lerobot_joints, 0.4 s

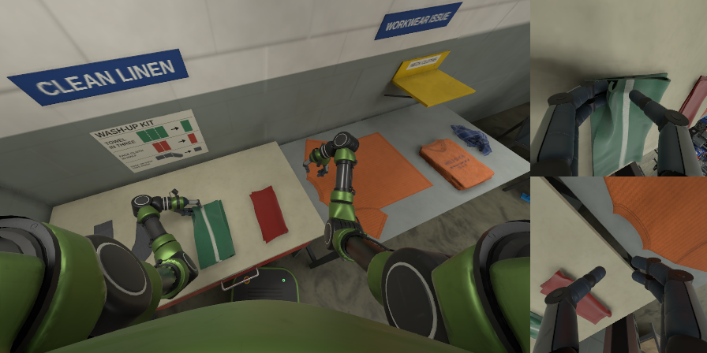R joints 10 21 89 41 -102 107, 596 -238 1015, 0 0 -100, -26 -97 0, 36, tips 0 -27 145, 12 26 147, -12 26 146. L joints 44 6 79 63 -108 77, 444 357 893, 16 -41 -90, 34 -83 44, 28, tips 0 23 146, 12 -22 146, -12 -22 147. Torso joints 755. Base. Camera 103 1 1746, 53 0 -85, 1 -100 0
{"right_j1.pos": 9.8, "right_j2.pos": 20.7, "right_j3.pos": 89.0, "right_j4.pos": 40.9, "right_j5.pos": -101.7, "right_j6.pos": 106.8, "right_grip.pos": 29, "right_thumb_x.pos": 0.0, "right_thumb_y.pos": -27.0, "right_thumb_z.pos": 145.3, "right_index_x.pos": 11.5, "right_index_y.pos": 26.2, "right_index_z.pos": 146.5, "right_middle_x.pos": -11.5, "right_middle_y.pos": 25.9, "right_middle_z.pos": 146.4, "left_j1.pos": 43.5, "left_j2.pos": 6.2, "left_j3.pos": 79.4, "left_j4.pos": 63.3, "left_j5.pos": -107.7, "left_j6.pos": 76.6, "left_grip.pos": 23, "left_thumb_x.pos": 0.0, "left_thumb_y.pos": 23.5, "left_thumb_z.pos": 145.6, "left_index_x.pos": 11.5, "left_index_y.pos": -22.1, "left_index_z.pos": 146.5, "left_middle_x.pos": -11.5, "left_middle_y.pos": -21.8, "left_middle_z.pos": 146.5, "t1.pos": 754.6, "forward.pos": 0.0, "left.pos": 0.0, "turn_left.pos": 0.0}

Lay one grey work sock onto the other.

{"right_j1.pos": 9.8, "right_j2.pos": 20.7, "right_j3.pos": 89.0, "right_j4.pos": 40.9, "right_j5.pos": -101.7, "right_j6.pos": 106.8, "right_grip.pos": 29, "right_thumb_x.pos": 0.0, "right_thumb_y.pos": -27.1, "right_thumb_z.pos": 145.2, "right_index_x.pos": 11.5, "right_index_y.pos": 27.1, "right_index_z.pos": 146.5, "right_middle_x.pos": -11.5, "right_middle_y.pos": 25.8, "right_middle_z.pos": 146.5, "left_j1.pos": 45.2, "left_j2.pos": 6.7, "left_j3.pos": 79.8, "left_j4.pos": 62.2, "left_j5.pos": -109.2, "left_j6.pos": 76.4, "left_grip.pos": 25, "left_thumb_x.pos": 0.0, "left_thumb_y.pos": 25.3, "left_thumb_z.pos": 145.5, "left_index_x.pos": 11.5, "left_index_y.pos": -24.0, "left_index_z.pos": 146.3, "left_middle_x.pos": -11.5, "left_middle_y.pos": -23.0, "left_middle_z.pos": 146.8, "t1.pos": 754.6, "forward.pos": 0.0, "left.pos": 0.0, "turn_left.pos": 0.0}
